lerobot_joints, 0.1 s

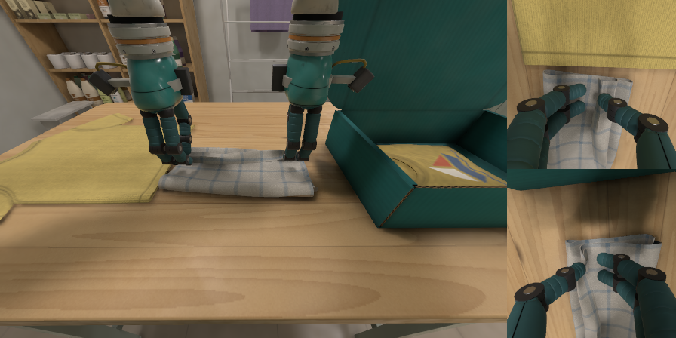R joints 89 43 -80 100 -99 80 79, 453 -72 39, 4 -1 -100, -100 4 -4, 13, tips 0 -15 145, 12 14 147, -12 14 147. L joints 78 50 -69 106 -104 86 71, 445 127 37, 4 0 -100, 100 0 4, 13, tips 0 16 146, 12 -14 147, -12 -14 147. Torso joints 469. Base. Head 0 40. Camera 193 0 209, 77 0 -64, 0 -100 0
{"right_j1.pos": 88.6, "right_j2.pos": 43.1, "right_j3.pos": -80.1, "right_j4.pos": 100.3, "right_j5.pos": -98.9, "right_j6.pos": 79.7, "right_j7.pos": 78.8, "right_grip.pos": 10, "right_thumb_x.pos": 0.0, "right_thumb_y.pos": -15.4, "right_thumb_z.pos": 145.4, "right_index_x.pos": 11.5, "right_index_y.pos": 14.2, "right_index_z.pos": 146.5, "right_middle_x.pos": -11.5, "right_middle_y.pos": 14.3, "right_middle_z.pos": 146.7, "left_j1.pos": 77.7, "left_j2.pos": 50.1, "left_j3.pos": -69.0, "left_j4.pos": 106.1, "left_j5.pos": -103.7, "left_j6.pos": 85.8, "left_j7.pos": 71.4, "left_grip.pos": 10, "left_thumb_x.pos": 0.0, "left_thumb_y.pos": 15.7, "left_thumb_z.pos": 145.7, "left_index_x.pos": 11.5, "left_index_y.pos": -14.2, "left_index_z.pos": 146.5, "left_middle_x.pos": -11.5, "left_middle_y.pos": -14.4, "left_middle_z.pos": 146.9, "t1.pos": 469.3, "forward.pos": 0.0, "left.pos": 0.0, "turn_left.pos": 0.0, "pan.pos": 0.0, "tilt.pos": 40.0}

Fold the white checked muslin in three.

{"right_j1.pos": 88.5, "right_j2.pos": 43.0, "right_j3.pos": -80.2, "right_j4.pos": 100.2, "right_j5.pos": -99.1, "right_j6.pos": 79.6, "right_j7.pos": 78.8, "right_grip.pos": 10, "right_thumb_x.pos": 0.0, "right_thumb_y.pos": -15.6, "right_thumb_z.pos": 145.7, "right_index_x.pos": 11.5, "right_index_y.pos": 14.9, "right_index_z.pos": 147.0, "right_middle_x.pos": -11.5, "right_middle_y.pos": 13.3, "right_middle_z.pos": 145.9, "left_j1.pos": 77.5, "left_j2.pos": 50.0, "left_j3.pos": -69.1, "left_j4.pos": 106.0, "left_j5.pos": -103.9, "left_j6.pos": 85.7, "left_j7.pos": 71.4, "left_grip.pos": 10, "left_thumb_x.pos": 0.0, "left_thumb_y.pos": 16.0, "left_thumb_z.pos": 145.8, "left_index_x.pos": 11.5, "left_index_y.pos": -14.1, "left_index_z.pos": 146.8, "left_middle_x.pos": -11.5, "left_middle_y.pos": -14.0, "left_middle_z.pos": 146.6, "t1.pos": 469.3, "forward.pos": 0.0, "left.pos": 0.0, "turn_left.pos": 0.0, "pan.pos": 0.0, "tilt.pos": 39.9}
